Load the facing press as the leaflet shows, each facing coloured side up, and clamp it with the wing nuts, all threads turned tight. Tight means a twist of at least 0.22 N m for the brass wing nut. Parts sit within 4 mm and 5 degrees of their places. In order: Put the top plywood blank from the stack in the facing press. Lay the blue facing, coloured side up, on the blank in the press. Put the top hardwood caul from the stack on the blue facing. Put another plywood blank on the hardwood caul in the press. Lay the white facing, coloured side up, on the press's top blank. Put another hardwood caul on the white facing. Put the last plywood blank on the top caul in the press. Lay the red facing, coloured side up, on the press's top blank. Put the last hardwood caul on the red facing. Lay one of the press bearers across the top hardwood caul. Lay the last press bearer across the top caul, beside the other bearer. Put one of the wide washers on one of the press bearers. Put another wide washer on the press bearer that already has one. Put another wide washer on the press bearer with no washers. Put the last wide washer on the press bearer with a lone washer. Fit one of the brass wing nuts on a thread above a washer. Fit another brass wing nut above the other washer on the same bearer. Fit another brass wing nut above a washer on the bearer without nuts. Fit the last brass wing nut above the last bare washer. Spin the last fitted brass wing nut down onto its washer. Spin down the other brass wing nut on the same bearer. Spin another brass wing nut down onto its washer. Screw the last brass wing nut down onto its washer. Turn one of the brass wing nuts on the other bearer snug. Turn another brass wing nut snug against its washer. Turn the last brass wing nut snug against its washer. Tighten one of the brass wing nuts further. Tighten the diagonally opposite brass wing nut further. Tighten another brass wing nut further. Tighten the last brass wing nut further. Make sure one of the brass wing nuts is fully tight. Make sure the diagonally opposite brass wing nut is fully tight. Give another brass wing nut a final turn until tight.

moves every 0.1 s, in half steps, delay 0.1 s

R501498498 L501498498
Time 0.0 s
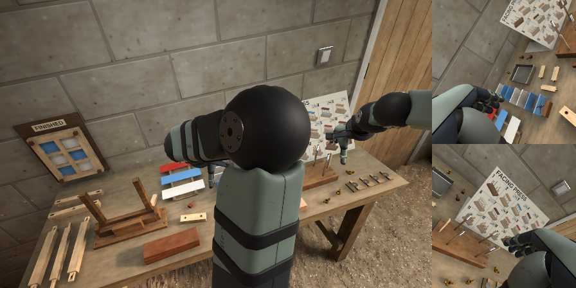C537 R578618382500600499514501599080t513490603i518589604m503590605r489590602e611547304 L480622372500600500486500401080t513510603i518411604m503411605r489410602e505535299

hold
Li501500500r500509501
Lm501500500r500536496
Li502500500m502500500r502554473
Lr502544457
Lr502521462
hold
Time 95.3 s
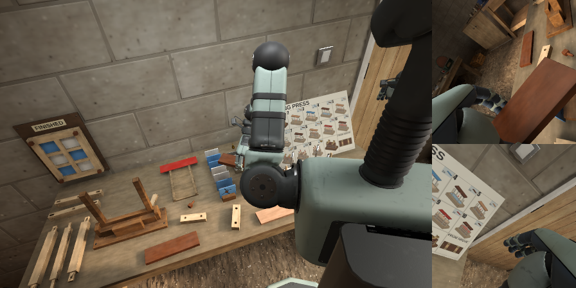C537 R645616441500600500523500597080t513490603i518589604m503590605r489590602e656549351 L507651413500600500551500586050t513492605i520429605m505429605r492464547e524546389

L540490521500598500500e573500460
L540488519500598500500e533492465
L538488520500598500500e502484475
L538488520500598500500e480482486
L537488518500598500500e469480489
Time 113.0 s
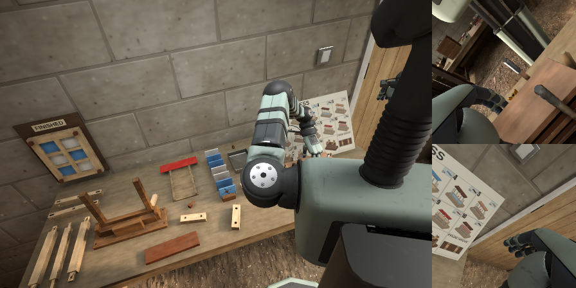C537 R645616441500600500523500597080t513490603i518589604m503590605r489590602e656549351 L576670425500600499471501596050t513493605i520430605m506430605r492464547e535579408

hold
Lt501491500i500505500m500504500
Lt500499500i500500501m500501500
Lt500501500i500499500m500499500
L499494496
L497480497t500501500i500499500m500499500
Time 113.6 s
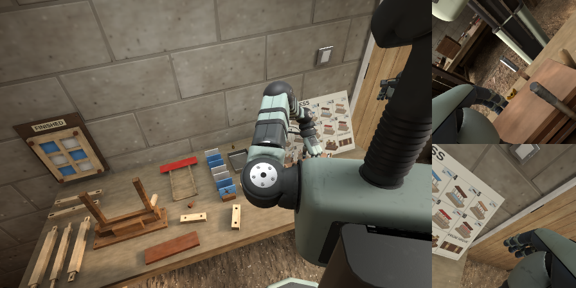C537 R645616441500600500523500597080t513490603i518589604m503590605r489590602e656549351 L576671425500600499471501596053t513494605i520429606m506429605r492464547e535580408

L498460499i500499500m500499500
L496438499t500504500i500495500m500495500
L491422498t500504500i500494500m500494500r500501504
L480422501500494500500
L463430507500488500500r500500505
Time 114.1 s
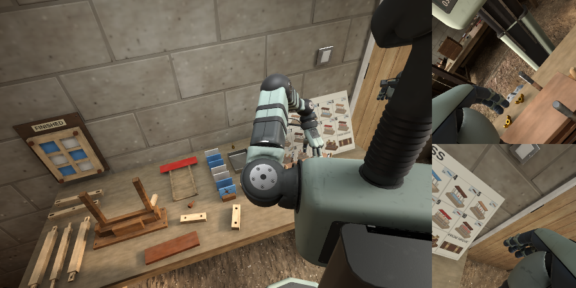C537 R645616441500600500523500597080t513490603i518589604m503590605r489590602e656549351 L576659425500600499471501596060t513498605i520424606m506425605r492465548e532572406

L435446514498478500500r500501505
L410460520500468500500
L397478525500458500500r500501503
L393492526500452498500e405482490
L395504523500446498500
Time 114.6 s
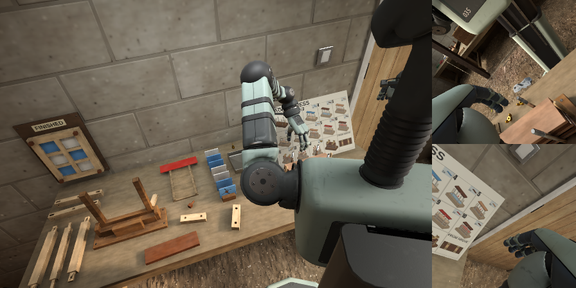C537 R645616441500600500523500597080t513490603i518589604m503590605r489590602e656549351 L558646430501600499450501586064t513499605i520422606m506422605r492466555e515560402

L397510523500444500500
L401514524500442502500
L405516523500438500500
L409516522500436500500
L409516522500436500500
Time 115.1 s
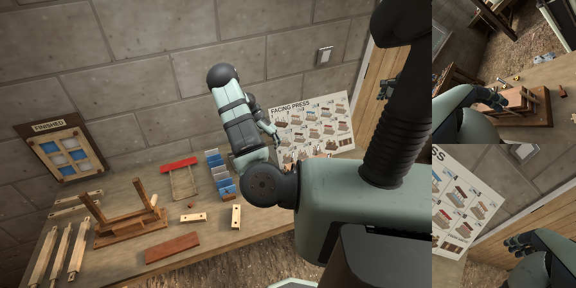C537 R645616441500600500523500597080t513490603i518589604m503590605r489590602e656549351 L531649436501600499413501549064t513499605i520422606m506422605r492466555e492558397

L409516522500434500500
L411516522500432500500
L413516521500432500500
L413516521500432500500
L413514521500432502500e446516464
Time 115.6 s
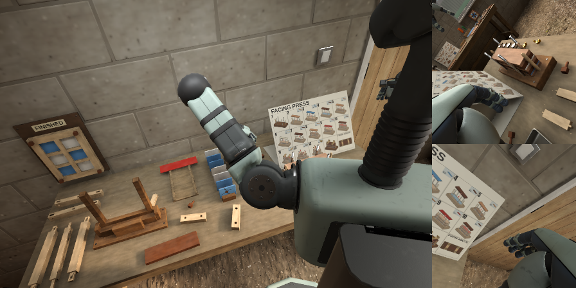C537 R645616441500600500523500597080t513490603i518589604m503590605r489590602e656550351 L506654442502600500401502489064t513499605i520422606m506422605r492466555e473561388

L413516521500432502500
L413516521502432500500
L413516523502432500500
L411514524500432500500
L411516522500434500500
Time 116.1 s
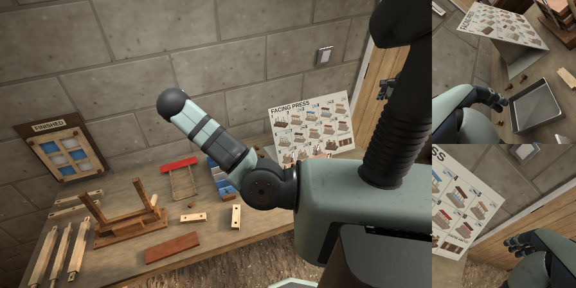C537 R645616441500600500523500597080t513490603i518589604m503590605r489590602e656550351 L483659448501600501426502433064t513499605i520422606m506422605r492466555e461565378

L409516522500436502500
L409516522500436502500
L405516525500438500500
L405520523500442500500
L403522525500444500500e489538513
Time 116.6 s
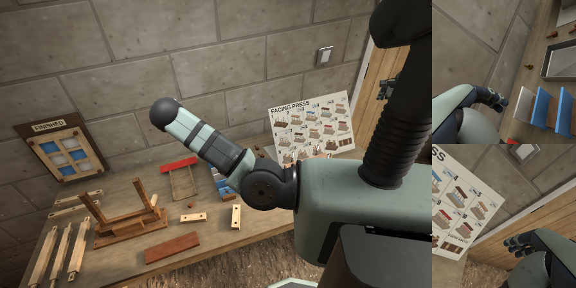C537 R645616441500600500523500597080t513490603i518589604m503590605r489590602e656550351 L457664454500600501476501403064t513499605i520422606m506422605r492466555e456570376

L401524526500448500500e490546519
L399526524500454500500
L403530524500460500500
L420536519500470500500
L440540515500480502500
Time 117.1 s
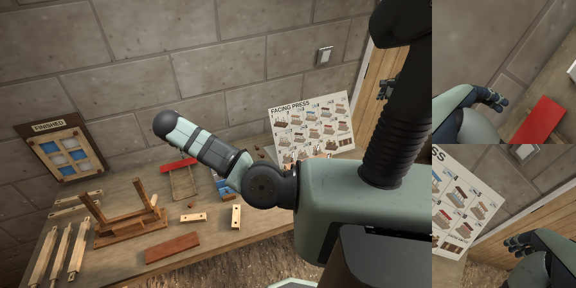C537 R645616441500600500523500597080t513490603i518589604m503590605r489590602e656550351 L431671461500600500521500402064t513499605i520422606m506422605r492466555e454582381

L467538508500490502500
L490532500
L501516498
hold
L501498498
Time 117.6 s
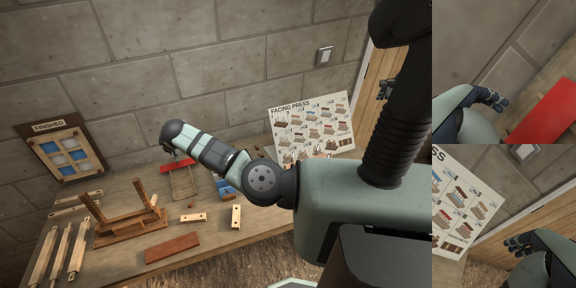C537 R645616441500600500523500597080t513490603i518589604m503590605r489590602e656550351 L422680463500600500531500405064t513499605i520422606m506422605r492466555e456591386

hold
hold
hold
hold
L505494497
L507494496
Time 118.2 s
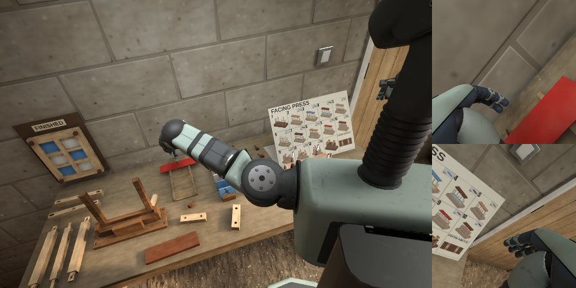C537 R645616441500600500523500597080t513490603i518589604m503590605r489590602e656550351 L421681463500600500531501405064t513499605i520422606m506422605r492466555e456592386

hold
hold
L499514494
L498530492502502500500
L498544492
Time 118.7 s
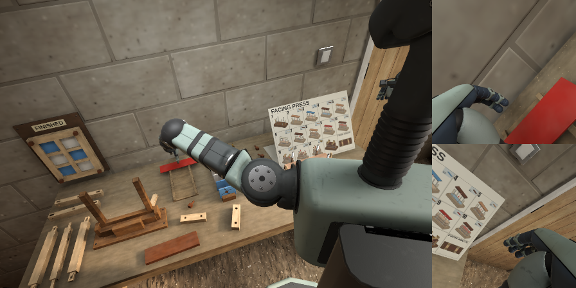C537 R645616441500600500523500597080t513490603i518589604m503590605r489590602e656550351 L422681463499600500530501405064t513499605i520422606m506422605r492466555e456592386

L499548496
L501540498
L503526497
L503512497500500500500
hold
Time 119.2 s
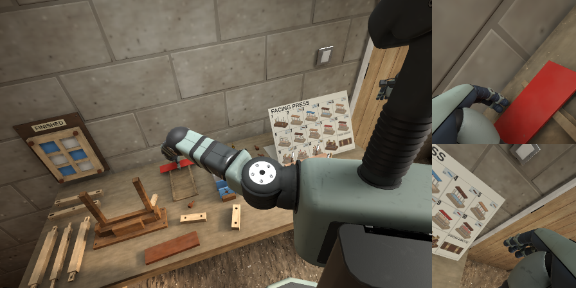C537 R645616441500600500523500597080t513490603i518589604m503590605r489590602e656550351 L421692462500600501530501405064t513499605i520422606m506422605r492466555e457601389

hold
L501496498
Lt500499500m500502500
Lt500495500i500504500m500505500
hold
Lt500495500m500505500
Lt500496500i500504500m500505500
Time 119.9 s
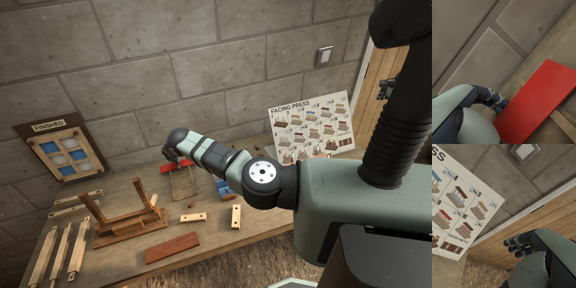C537 R645616441500600500523500597080t513490603i518589604m503590605r489590602e656550351 L422693462500600501530501405057t513496605i520425606m506426605r492466555e457601389

Lt500496500i500504500m500505500
Lt500501500i500504500m499500500
Li500504500m500499500
Lt500497500i500500499m500502500
Lt500494500r500500498
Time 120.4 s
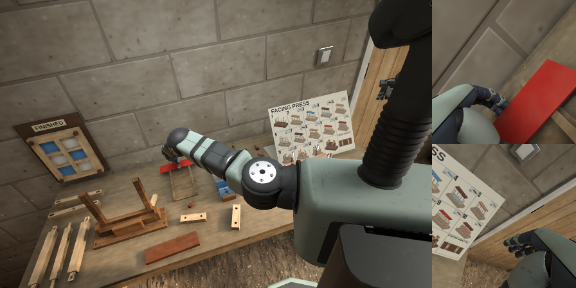C537 R645616441500600500523500597080t513490603i518589604m503590605r489590602e656550351 L422693462500600501530501405053t513495605i520429606m505429605r492466555e457601389

Li500499500
Li500502501m500503500r500500497
Lt500496500i500504501m500503500
Lr500499498
Lm500502500
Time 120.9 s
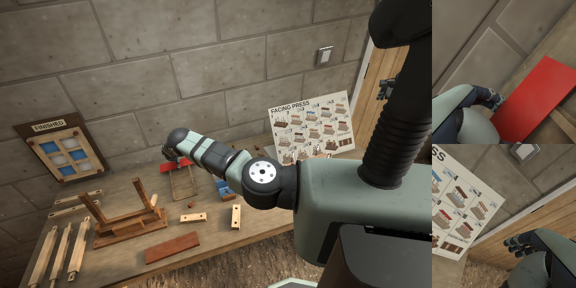C537 R645616441500600500523500597080t513490603i518589604m503590605r489590602e656550351 L422693462500600501530501405048t513491605i520429606m505432605r492466553e457601389

hold
Lt500499500i500501500m500499500r500501500
Lt500501500i500499500r500501501
Li500498500m500498500
Lt500501500m500498500
Lt500502500i500498500m500498500
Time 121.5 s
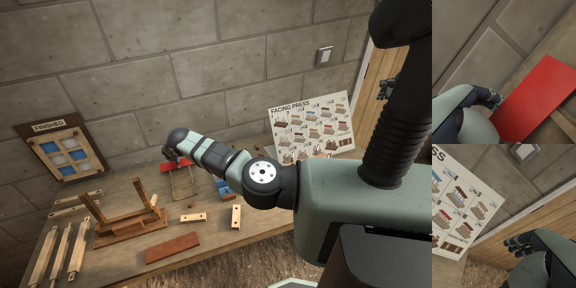C537 R645616441500600500523500597080t513490603i518589604m503590605r489590602e656550351 L422693462500600501530501405048t513491605i520429606m505432605r492466552e457601389

Lt500504500i500497500m500496500
Lt500505500i500495500m500493500r500500501
Lr500500502
Li500498500r500500502
Lr500500502
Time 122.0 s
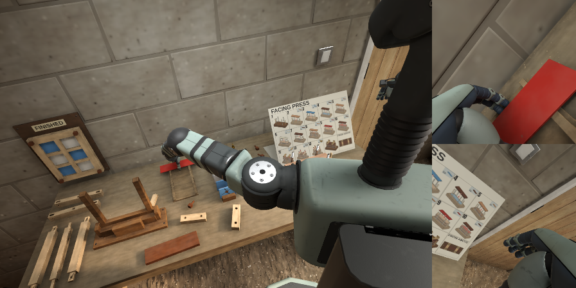C537 R645616441500600500523500597080t513490603i518589604m503590605r489590602e656550351 L422693462500600501530501405060t512497605i520424606m505424605r492466554e457601389

L501496498t500501500
L501494498
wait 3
Lt500497500i499501500m500503500
Lt500496500i499502500m500505500
Lt500496500m500505500
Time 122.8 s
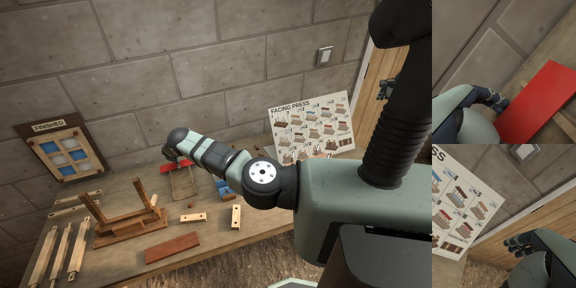C537 R645616441500600500523500597080t513490603i518589604m503590605r489590602e656550351 L422692462500600501530501405059t512496605i520424606m505425605r492466555e457601389

Lt500496500i500502500m500505500
Lt500496500i500502500m500505500
Lt500501500i500502500m500500499
Li500502500m500499500
Li500502500
Li500503499
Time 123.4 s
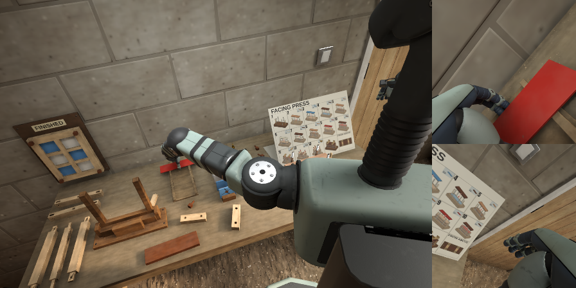C537 R645616441500600500523500597080t513490603i518589604m503590605r489590602e656550351 L422692462500600501530501405054t513495605i520427606m505428605r492466555e457601389

hold
Li500504500
Lt500496500i501500500m500502499
Lt500495500r500500498
Lt500494500i500501500m500503500
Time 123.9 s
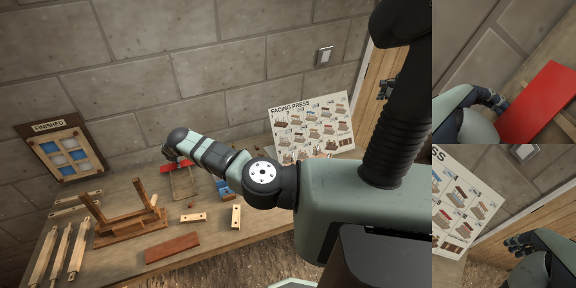C537 R645616441500600500523500597080t513490603i518589604m503590605r489590602e656550351 L422692462500600501530501405054t512496605i520430605m505428605r492466555e457601389

Lr500500497
Li499503500
Lt501496500r500499498
L501494498
L501490498
L503480495
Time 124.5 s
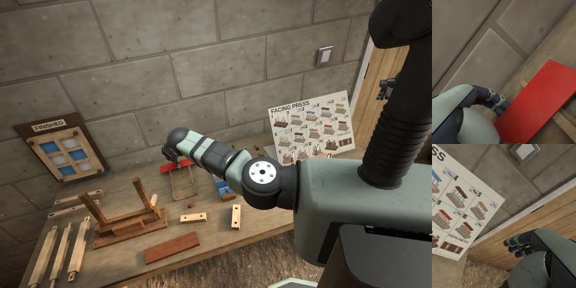C537 R645616441500600500523500597080t513490603i518589604m503590605r489590602e656550351 L421692462500600501530501405052t513494605i520430605m505429605r492465551e457601389

L503464495
L511444493
L524424490
L550414484
L577416477e506408472
